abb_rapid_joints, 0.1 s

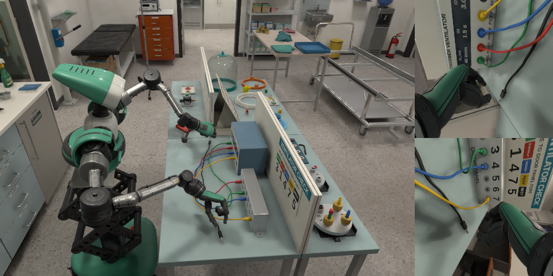R joints 112 89 -109 117 35 -63 20, 516 -486 72, 11 -67 -74, 99 16 0, 12, tips 15 27 124, 15 66 125, 7 43 74, -10 40 66, -21 39 59. L joints 123 31 -123 107 46 -69 48, 599 140 73, 32 60 -73, -88 48 0, 12, tips 15 -28 125, 15 -66 125, 7 -43 74, -10 -40 66, -21 -39 60. Torso joints 210. Base. Camera 317 -1242 953, 16 83 -53, 98 -19 1
T_ROB_R: MoveAbsJ [112.0,89.1,-109.2,117.2,34.6,-62.8,20.4], vmax, fine, tool0;
T_ROB_R: g_MoveTo 12.4;
T_ROB_R: Set_thumb [14.8,27.3,124.0];
T_ROB_R: Set_index [15.4,66.2,125.2];
T_ROB_R: Set_middle [6.5,43.1,74.4];
T_ROB_R: Set_ring [-9.7,40.4,66.1];
T_ROB_R: Set_little [-21.5,39.4,59.4];
T_ROB_L: MoveAbsJ [123.2,30.5,-123.2,106.8,45.8,-68.8,48.2], vmax, fine, tool0;
T_ROB_L: g_MoveTo 12.2;
T_ROB_L: Set_thumb [14.8,-27.5,124.7];
T_ROB_L: Set_index [15.0,-66.2,125.4];
T_ROB_L: Set_middle [6.6,-43.3,74.2];
T_ROB_L: Set_ring [-9.7,-40.3,66.1];
T_ROB_L: Set_little [-21.1,-38.7,59.7];
Set_torso [209.6];
Set_base [0.0,0.0,0.0];

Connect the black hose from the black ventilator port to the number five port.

T_ROB_R: MoveAbsJ [109.8,82.8,-110.5,114.3,31.2,-72.4,32.5], vmax, fine, tool0;
T_ROB_R: g_MoveTo 12.8;
T_ROB_R: Set_thumb [14.7,27.3,124.0];
T_ROB_R: Set_index [15.5,66.5,125.0];
T_ROB_R: Set_middle [6.5,43.2,74.6];
T_ROB_R: Set_ring [-9.7,40.5,66.2];
T_ROB_R: Set_little [-21.3,38.8,59.6];
T_ROB_L: MoveAbsJ [121.2,27.6,-124.6,102.6,47.9,-74.6,53.7], vmax, fine, tool0;
T_ROB_L: g_MoveTo 12.0;
T_ROB_L: Set_thumb [15.0,-27.6,124.7];
T_ROB_L: Set_index [15.3,-65.4,125.2];
T_ROB_L: Set_middle [6.5,-43.5,73.6];
T_ROB_L: Set_ring [-9.7,-40.3,66.3];
T_ROB_L: Set_little [-20.8,-38.8,59.7];
Set_torso [211.0];
Set_base [-0.1,0.1,0.0];
